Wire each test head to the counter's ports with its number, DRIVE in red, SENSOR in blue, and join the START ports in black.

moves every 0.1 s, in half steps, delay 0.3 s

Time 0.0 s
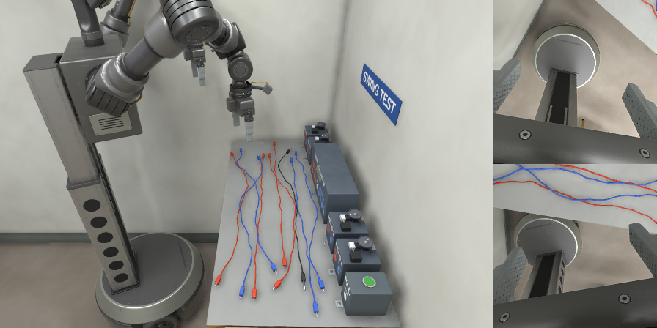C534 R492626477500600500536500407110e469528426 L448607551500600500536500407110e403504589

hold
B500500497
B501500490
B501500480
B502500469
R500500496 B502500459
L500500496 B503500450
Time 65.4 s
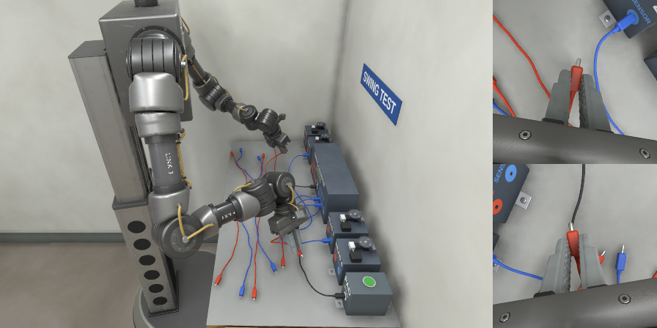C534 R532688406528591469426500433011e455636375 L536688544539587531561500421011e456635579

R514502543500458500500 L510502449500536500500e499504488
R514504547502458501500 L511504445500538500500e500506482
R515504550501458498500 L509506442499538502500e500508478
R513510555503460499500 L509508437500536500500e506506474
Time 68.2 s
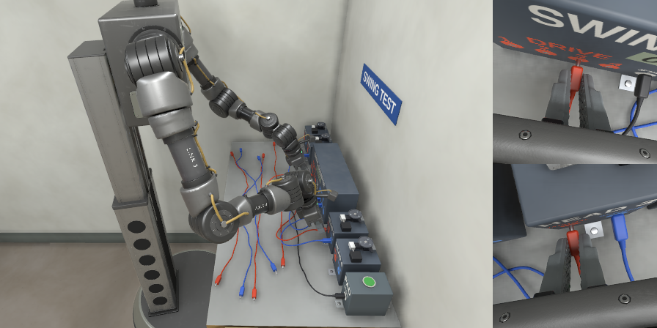C534 R556697434542591498497500400011e475637387 L558697512550587499497500400011e471633558

R512500499 L513500500499500497500
R519500498501500498500 L520500501
R522498500 L524500501500500496500
R522498500500500496500 L525500499
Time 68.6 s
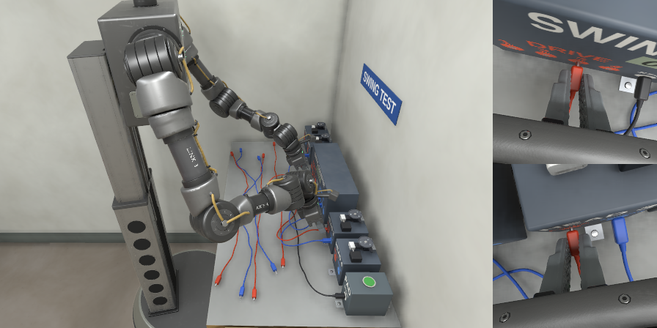C534 R557697434542591498497499400011e476637387 L558697512550587499497501400011e471633558

R525498499 L525500499
R528498498 L527500500
R530498497 L528500498497500496500
R532498498 L530500499
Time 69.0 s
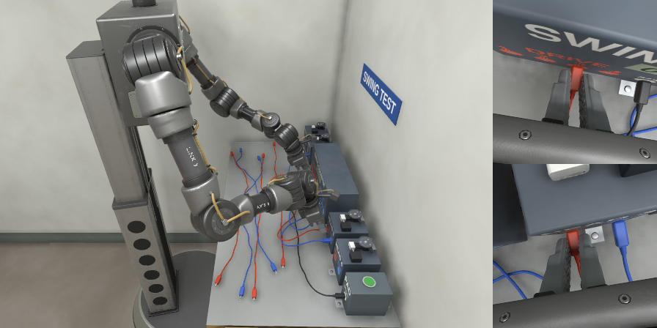C534 R558697434542591498498499400011e477637388 L560697512550587499497501400011e473632557

hold
hold
R523500498 L521500499
R514500498502502496500 L512500499499500497500
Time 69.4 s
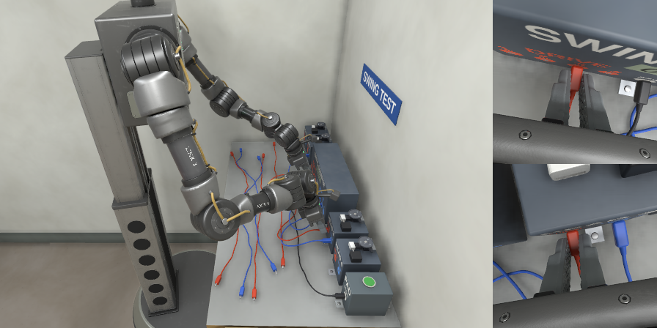C534 R558697434542591498498499400011e477637388 L560697512550587499497501400011e473632557

R504500500 L503500499498500499500
R496500498500500500500 L496500500
R496500500500500500500 L496500500
hold
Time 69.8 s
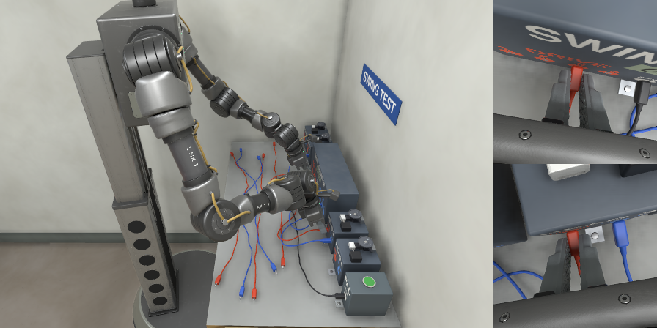C534 R558697434542591498497499400011e476637388 L560697512550587499497501400011e472633558

hold
R496500500500500500511 L496500500502500501511
hold
L495500502
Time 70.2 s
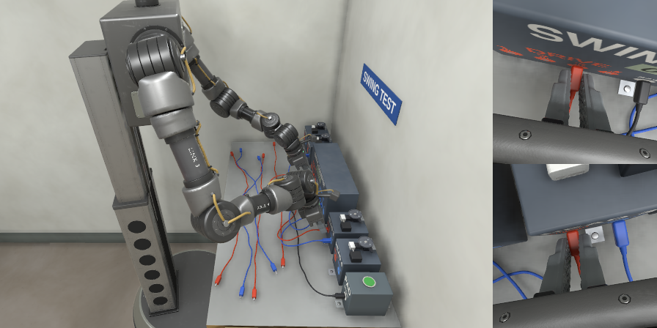C534 R558697434542591498497499400011e476637387 L560697512550586498497500400011e471633559

hold
R491486500 L490486502
R477464502502500501500 L474462503499498502500
R462450499500506500500 L460446514499490502500
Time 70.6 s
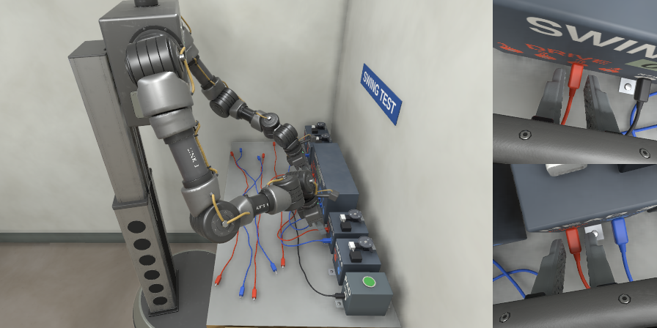C534 R557697434542591498497499400022e475637387 L559697512550587499497501400022e471633559

R453448495501518498500 L454450531500478500500
R455460491499530497504 L459466547500466500504
R466478488499536497500 L469484554500460500500
R476494486498538499500 L480496555500458500500
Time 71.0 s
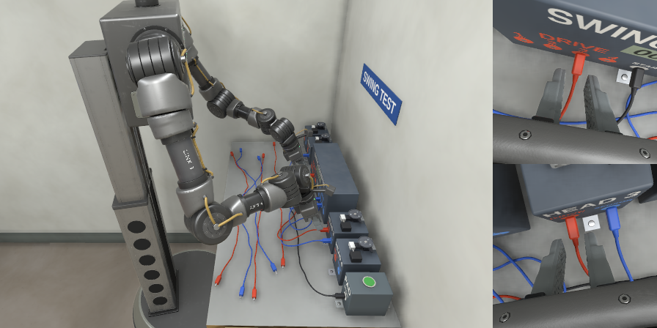C534 R551689434542590497493500400022e468640388 L553689514550587502503500400022e465635562

R481502484498536499500 L484504555500460500500
R480504486499536497500 L484504555500460500500
R478504485499536497500 L482502558500460500500
R477502484499538497500 L482502558501460498500
